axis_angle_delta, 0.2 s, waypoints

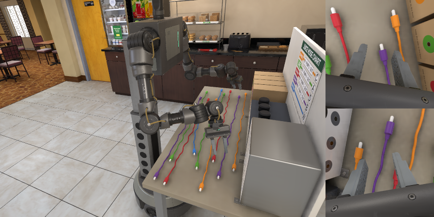R 485 -329 85, 28 -38 -88, -90 -43 -10, 42. L 484 490 86, 28 38 -88, 90 -43 10, 41. Base. Camera 561 -1073 715, -39 79 -47, 91 41 -7

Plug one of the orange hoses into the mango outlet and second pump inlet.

right position: 3.5 0.1 -1.6; rotation: 0.12 -0.12 -0.98 8.1; gripper: 3.3
left position: 3.4 3.2 -1.6; rotation: -0.06 -0.12 0.99 8.1; gripper: 3.3
